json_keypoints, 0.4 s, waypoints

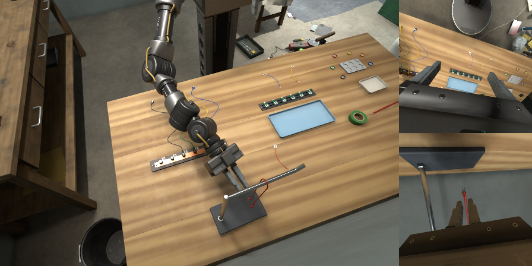R 813 -347 124, 90 22 -36, -27 96 -7, 13. L 317 -4 322, 0 0 -100, 0 100 0, 110. Base. Camera 946 -508 771, -48 15 -87, 38 93 -5
{"right": {"points": [704.8, -373.9, 167.3, 817.8, -362.8, 124.9, 809.0, -331.2, 122.6]}, "left": {"points": [316.7, -3.7, 441.6, 316.6, 61.4, 321.6, 316.7, -68.6, 321.6]}, "base": [0.0, 0.0, 0.000]}

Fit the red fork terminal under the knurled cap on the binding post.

{"right": {"points": [736.1, -369.4, 151.1, 849.2, -355.6, 110.2, 839.8, -324.1, 107.8]}, "left": {"points": [316.8, -3.6, 441.6, 316.7, 61.3, 321.6, 316.9, -68.7, 321.6]}, "base": [-0.1, 0.0, 0.000]}
